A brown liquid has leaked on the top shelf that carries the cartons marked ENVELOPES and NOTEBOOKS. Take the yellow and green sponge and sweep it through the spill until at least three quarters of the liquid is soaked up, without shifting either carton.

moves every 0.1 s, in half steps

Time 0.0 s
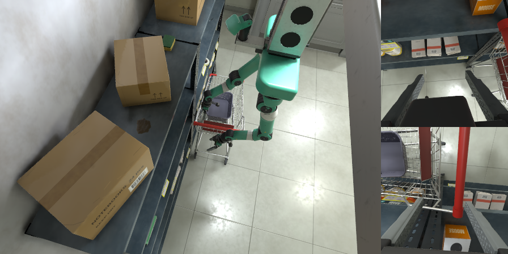C560 R538918523500600500475500403080e581814530 L543918456454588512525500597080e620828436

hold
R494500499502498503500
R487500500507494510500
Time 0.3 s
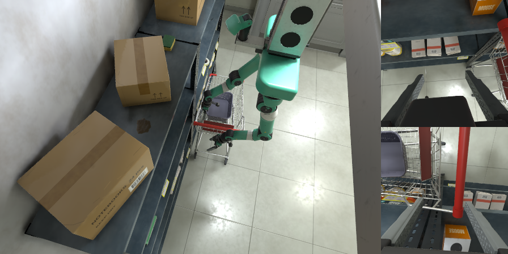C560 R538918523500600500475500403080e581814530 L543918456454588512525500597080e620828436

R474498499513488520500
R464492500520482530500
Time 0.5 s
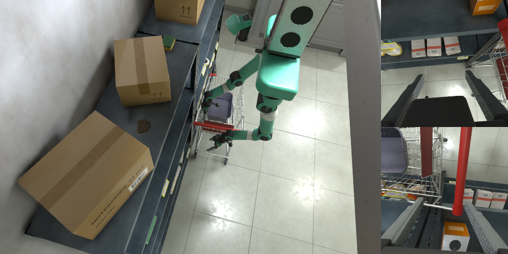C560 R536918523495600503478502403080e583816529 L543918456454588512525500597080e620828436

R460482500526476541500
R457466500532470551500
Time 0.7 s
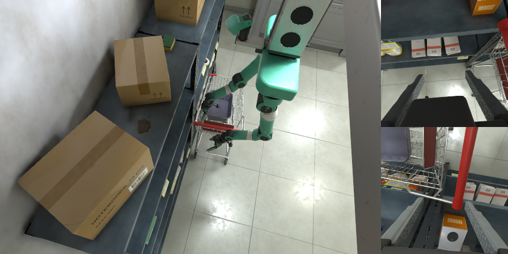C560 R533917523485598509483507402080e589819528 L543918456454588512525500597080e620828436

R463450501535464556500
R468432502538460559500
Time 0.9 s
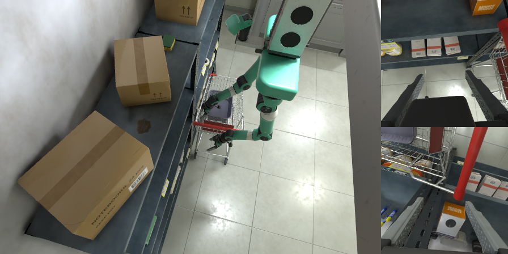C560 R530914523468593517491515401080e598824528 L543918456454588512525500597080e620828436

R475414504538458559500
R484398505539458558500
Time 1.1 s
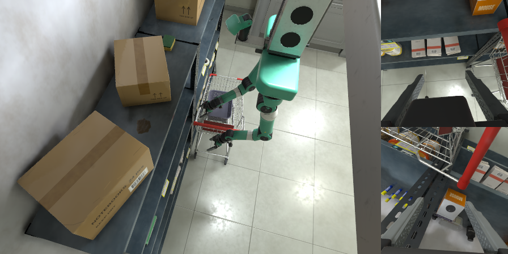C560 R527907523451585522500525403080e608827529 L543918456454588512525500597080e620828436

R492382506539458558500
R496368505541458557500
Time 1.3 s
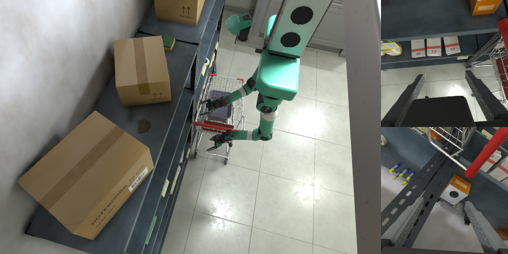C560 R526898524436573524507536407080e617829532 L543918456454588512525500597080e620828436

R500354503543458556500
R502342499545458556500
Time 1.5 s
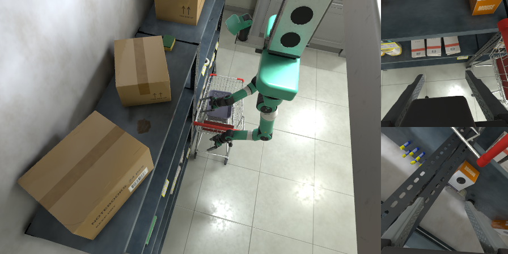C560 R526886524422559523511548413080e626830536 L543918456454588512525500597080e620828436

R504332495545460556500
R504324489547462557500
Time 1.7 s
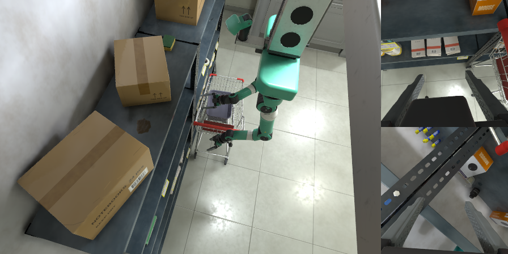C560 R527873524412543519513561422080e633830540 L543918456454588512525500597080e620828436

R502318486547466557500
R501314479545470556500
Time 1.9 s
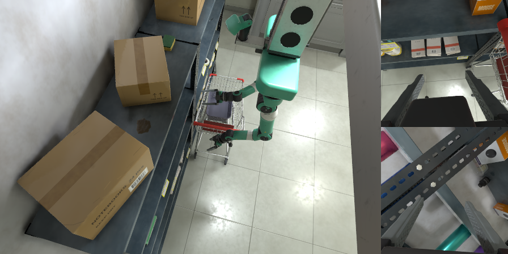C560 R527858523404526514510572431080e638829543 L543918456454588512525500597080e620828436

R501312474543476556500
R499312473540478555500
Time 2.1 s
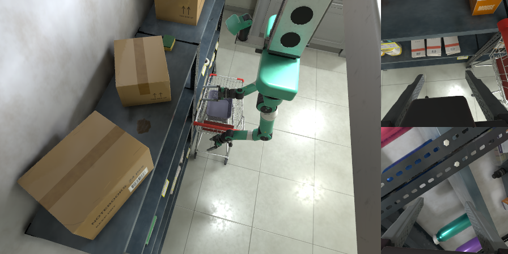C560 R527842521401510509503581442080e641828545 L543918456454588512525500597080e620828436

R499314473540482555500
R501314472540484555500
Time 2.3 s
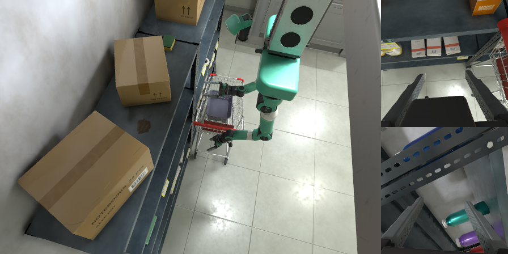C560 R527826519400494503493587451080e643828545 L543918456454588512525500597080e620828436

R502314470541488554500
R504314469541492554500
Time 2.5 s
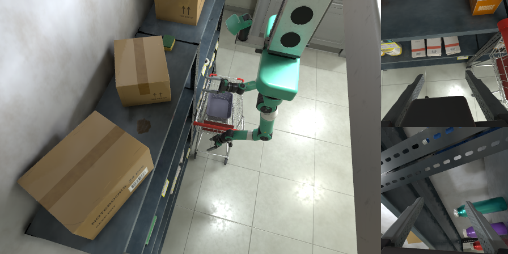C560 R527811516402478497481590461080e642828544 L543918456454588512525500597080e620828436

R504314469544494554500
R504316469545496556500
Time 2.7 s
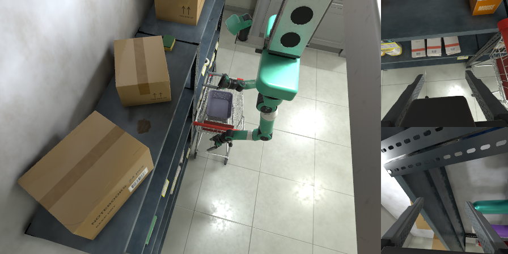C560 R528796514407464492468590471080e640829543 L543918456454588512525500597080e620828436

R503316468550496555500
R502318466554498554500
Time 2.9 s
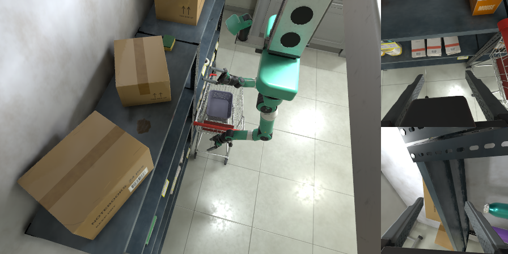C560 R528781511414452485454587483080e636830540 L543918456454588512525500597080e620828436

R499324466559502551500
R494334466565504546500
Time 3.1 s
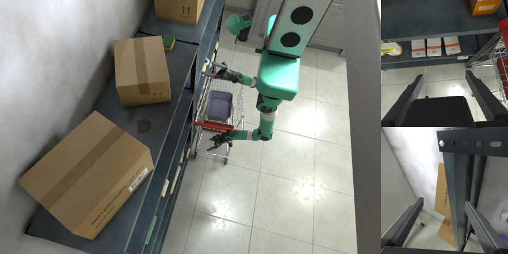C560 R528766508422442476441581497080e629830537 L543918456454588512525500597080e620828436

R487350467570506539500
R477370470574506531500
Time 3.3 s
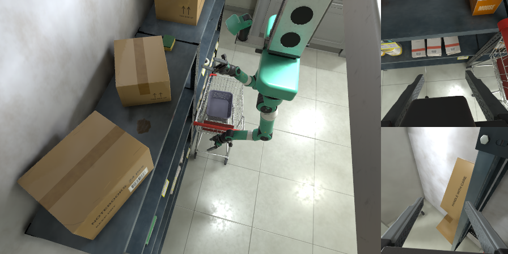C560 R527752505429439466432572513080e618830535 L543918456453588512525500597080e620828436

R466396478576508520500
R453422488577510509500
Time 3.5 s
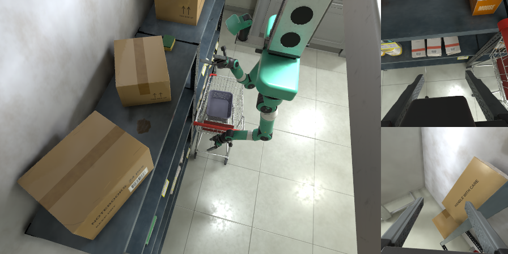C560 R525743503432442454427562529080e604826535 L543918456453588512525500597080e620828436

R439446506579514498500
R423466524577520489500
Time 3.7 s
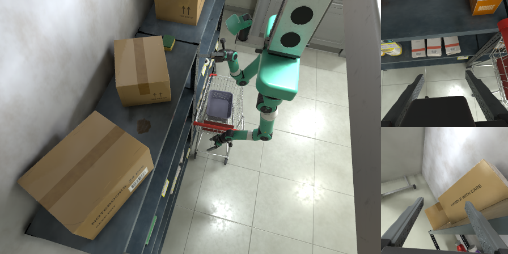C560 R520737502431453445428553545080e590820537 L543918456453588512525500597080e620828436

R410480547575524483500
R399488565572528475500
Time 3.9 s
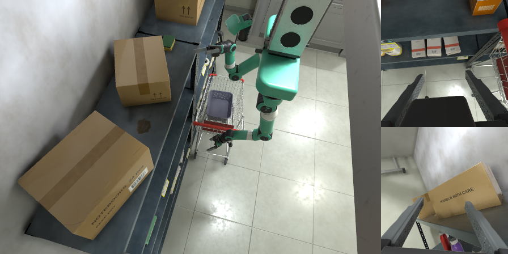C560 R513735505426469441433544561080e578812542 L543918456453588512525500597080e620828436

R392492583571528471500
R387492596569528465500
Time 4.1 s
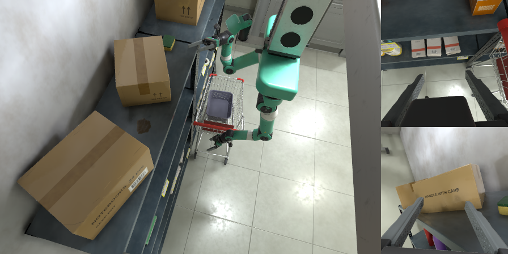C560 R504734512419487443442535574080e568801546 L543918456454588512525500597080e620828436

R386494608568524463500
R388494614567522459500
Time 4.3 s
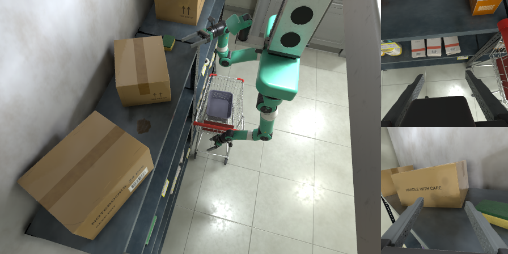C560 R494733521415506448451524584080e560788551 L543918456454588512525500597080e620828436

R399502605561514458500
R417508589554508461500
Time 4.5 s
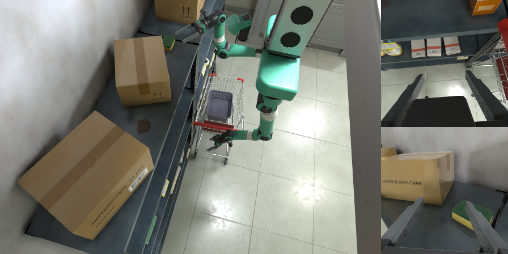C560 R485733530414526455457514589080e556774554 L543918456454588512525500597080e620828436

R438516567543502467500
R457518546533500474500
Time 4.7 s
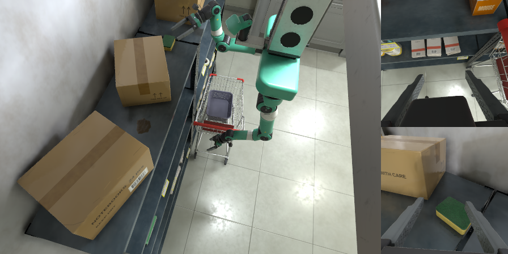C560 R479734537417540460459505591080e554763556 L543918456454588512525500597080e620828436

R474516528522498483500
hold
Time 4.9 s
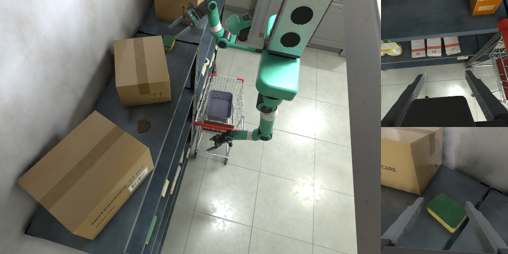C560 R477735540420548463459501591080e554757556 L543918456454588512525500597080e620828436

R492506503
hold
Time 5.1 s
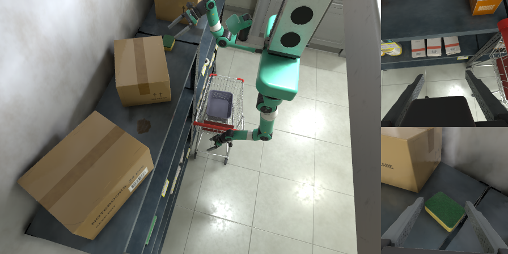C560 R476736540421550464458500591080e554756556 L543918456454588512525500597080e620828436

hold
hold
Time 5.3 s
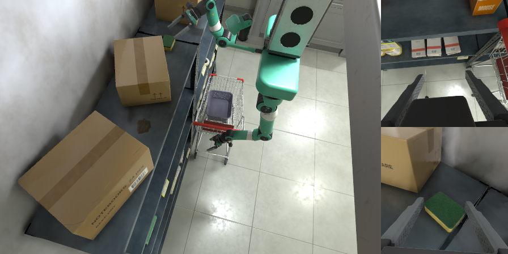C560 R476736540421550464458500591080e554756556 L543918456454588512525500597080e620828436

hold
R502500499499500498460
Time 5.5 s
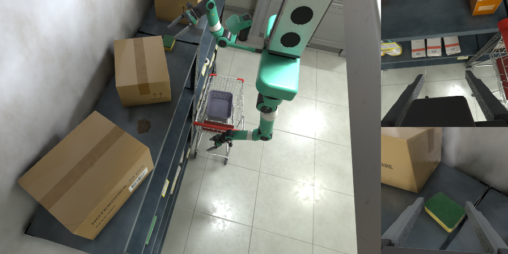C560 R476736540421550464458500591080e554756556 L543918456454588512525500597080e620828436

R505500491499500498460
R510500480499500498460
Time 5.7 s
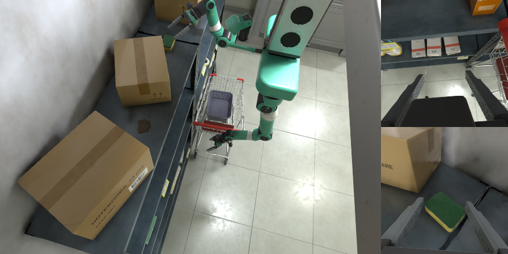C560 R476736540421550464458500591078e554756556 L543918456454588512525500597080e620828436

R516504462500500500460
R521510451502500499460
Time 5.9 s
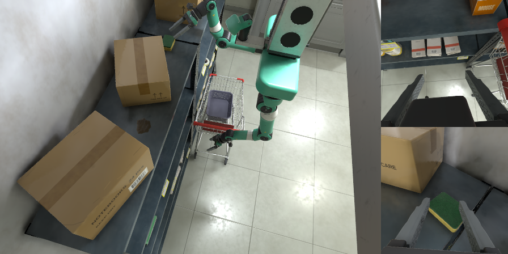C560 R477736537421550464458500591049e553757554 L543918456454588512525500597080e620828436

R524516446500502497465
R524526446502500496500
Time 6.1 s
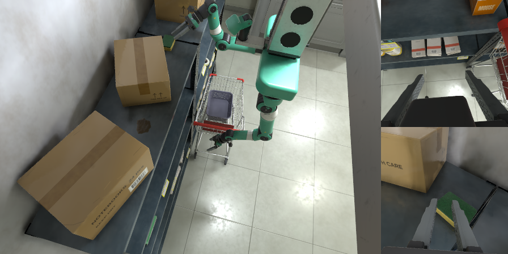C560 R479737533421551464459500591020e553759551 L543918456454588512525500597080e620828436

R522538453502500493500
R516550462504500492500
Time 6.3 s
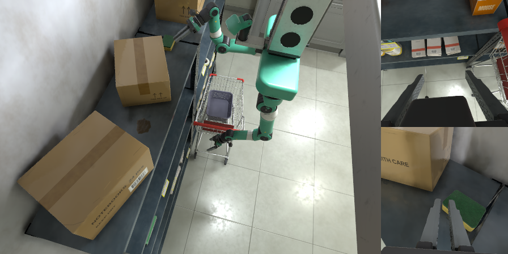C560 R481740528422552465459500591014e552762548 L543918456454588512525500597080e620828436

R511560474503500490500
R502562486504500492500
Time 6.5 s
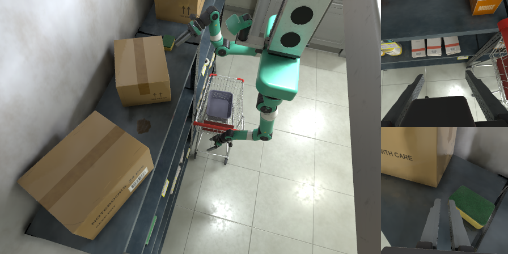C560 R482744526423554465459500591014e552765545 L543918456454588512525500597080e620828436

R490552497504500492500
R477534503
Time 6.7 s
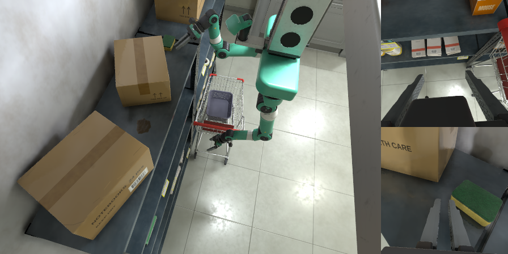C560 R482749525424556466459500591014e553768545 L543918456454588512525500597080e620828436

R467516503
R460506500
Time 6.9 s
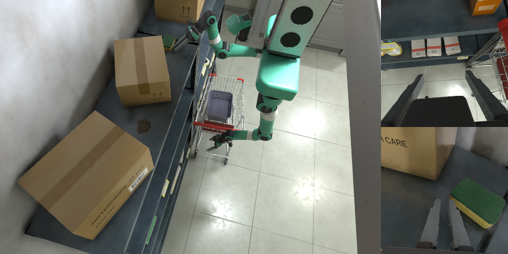C560 R479751526425557466459500591014e553768544 L543918456454588512525500597080e620828436

R457502500
R456500501
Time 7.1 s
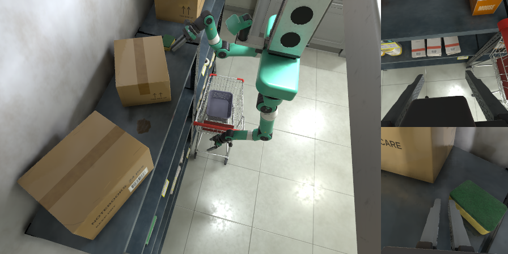C560 R476752526425557466459500591014e552767544 L543918456454588512525500597080e620828436

R456500506500500500500
R457498510
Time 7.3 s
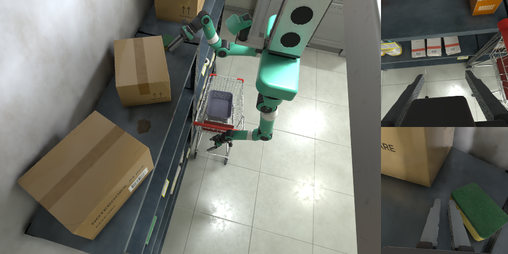C560 R472752526426558466459500591014e552764544 L543918456454588512525500597080e620828436

R459498516
R463494518
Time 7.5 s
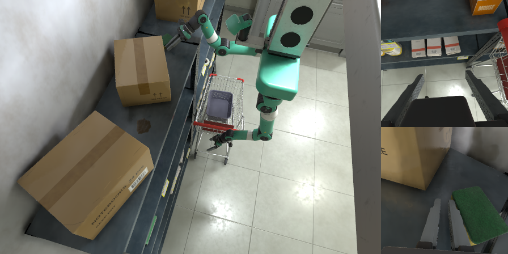C560 R468752527426558466459501591014e552762545 L543918456454588512525500597080e620828436

R479472516499500506500
R497444512497500510540
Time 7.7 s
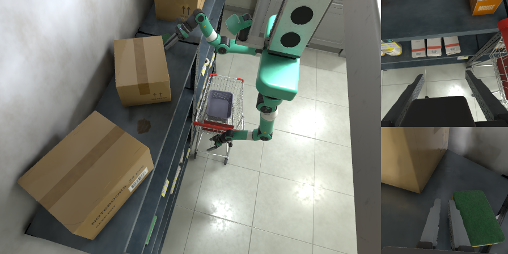C560 R466751528426558466459501591014e552759546 L543918456454588512525500597080e620828436

R507428520494500512540
R508428534494500512540
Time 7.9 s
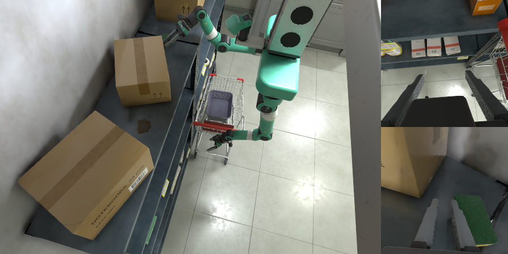C560 R466745529424554465459500591031e552756547 L543918456454588512525500597080e620828436

R506442551496500508540
R504458565498500507535
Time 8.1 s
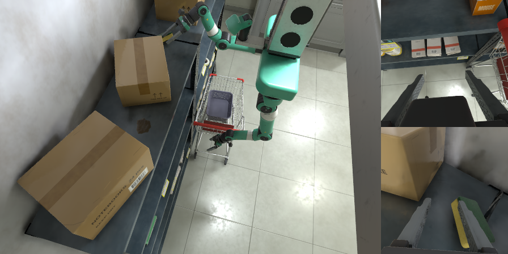C560 R467739533422552464459500591060e552753550 L543918456454588512525500597080e620828436

R503472560
R502486552
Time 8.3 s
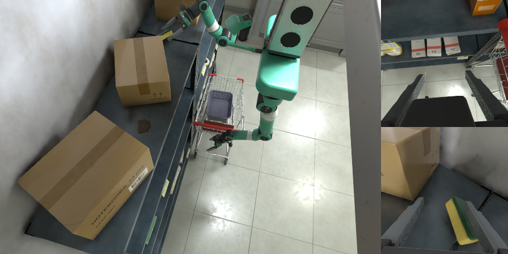C560 R467736539421550464459500591080e553751554 L543918456454588512525500597080e620828436

R502494532
hold
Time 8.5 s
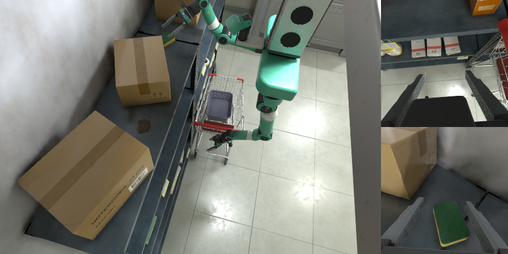C560 R467735542421550464459500591080e554750556 L543918456454588512525500597080e620828436

hold
hold
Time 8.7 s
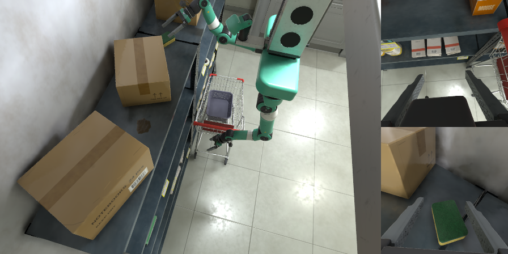C560 R468735543421550464459500591080e554750556 L543918456454588512525500597080e620828436

R500500500
hold
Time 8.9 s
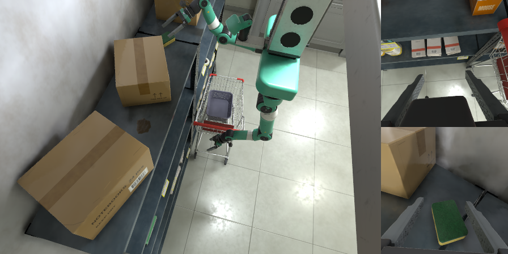C560 R468736543421550464459500591080e554750556 L543918456454588512525500597080e620828436

R496504501500500497500
R487512500501496494500
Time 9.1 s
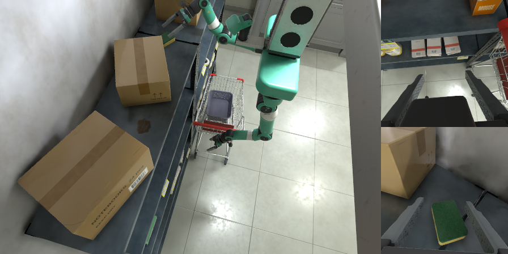C560 R467736543421550464459500591080e554750556 L543918456454588512525500597080e620828436

R477526500505492491500
R470542500507488487500
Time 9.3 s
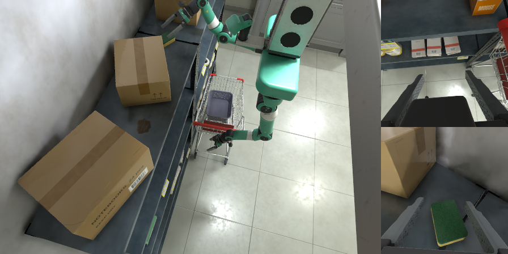C560 R466737543423552463457501590080e554747556 L543918456454588512525500597080e620828436

R474554502509488485500
R484556502507492487500
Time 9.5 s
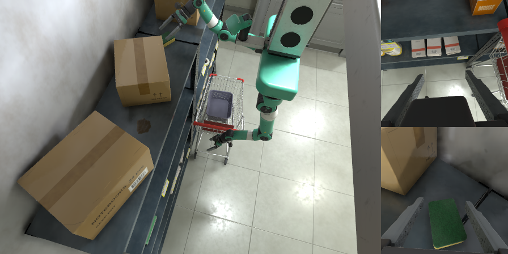C560 R463742543427557462454500589080e554743556 L543918456454588512525500597080e620828436

R494552502505494491500
R498542501
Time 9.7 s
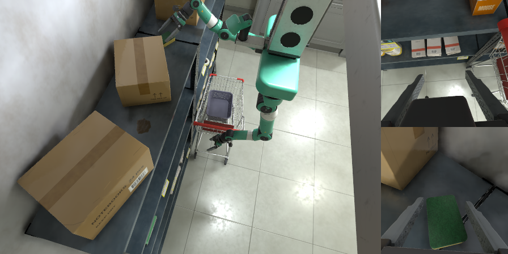C560 R462746543430560461452500588080e554742556 L543918456454588512525500597080e620828436

R500534500
R500526500502500499500
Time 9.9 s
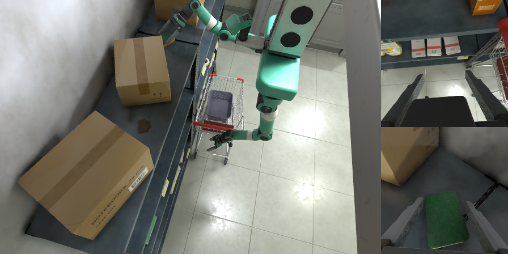C560 R462749543431560461451500587080e554744556 L543918456454588512525500597080e620828436

R500518500
hold
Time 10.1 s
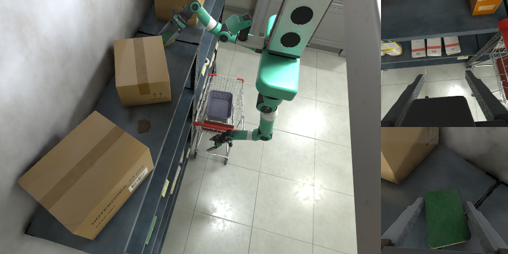C560 R462751543431561461451500587080e554746556 L543918456454588512525500597080e620828436

R500504500
hold
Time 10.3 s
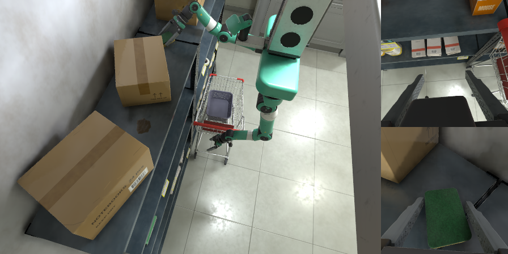C560 R462752543431561461451500587080e554746556 L543918456454588512525500597080e620828436

R500500500500500500465
hold
